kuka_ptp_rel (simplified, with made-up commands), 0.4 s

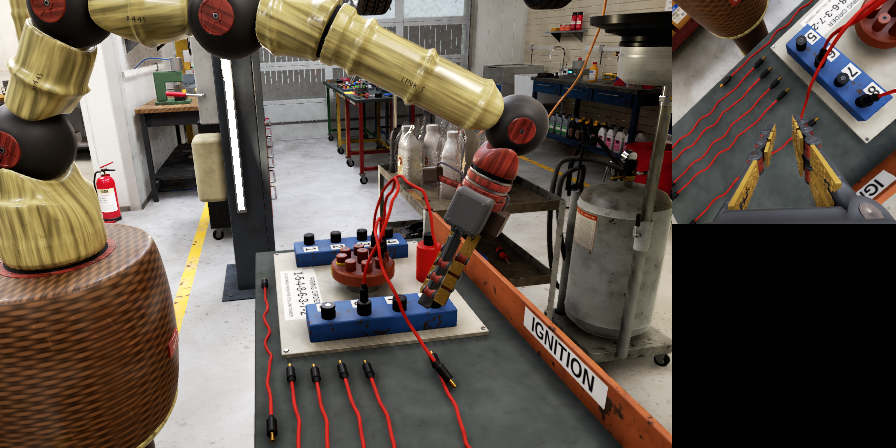R joints 11 31 55 31 1 85 24, 652 -110 173, -36 9 -93, 55 82 -14, 26. Torso joints 335. Base. Camera 479 -814 548, 3 94 -34, 100 -5 -4

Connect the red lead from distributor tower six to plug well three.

PTP_REL {A1 4.85, A2 13.89, A3 -6.68, A4 -5.85, A5 10.32, A6 -0.01, A7 3.25}
